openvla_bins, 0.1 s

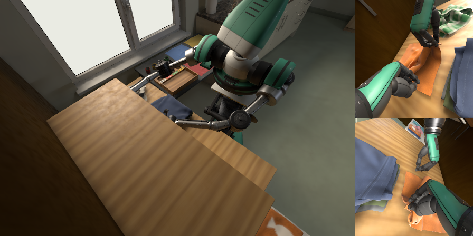R -236 52 1055, 7 57 82, 53 67 -52, 0, tips 15 36 125, 22 51 126, 3 51 126, -11 44 120, -28 48 109. L -126 141 982, 6 58 82, 99 -15 4, 0, tips 13 -46 121, 24 -51 126, 2 -51 126, -13 -52 122, -28 -54 110. Base. Camera 949, -6 -58 -81

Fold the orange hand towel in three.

128 128 128 128 128 128 0 128 128 128 128 128 128 128 128 128 128 128 128 128 128 128 126 129 130 128 128 128 113 128 138 127 128 118 126 128 122 127 127 120 128 129 123 127 128 128 128
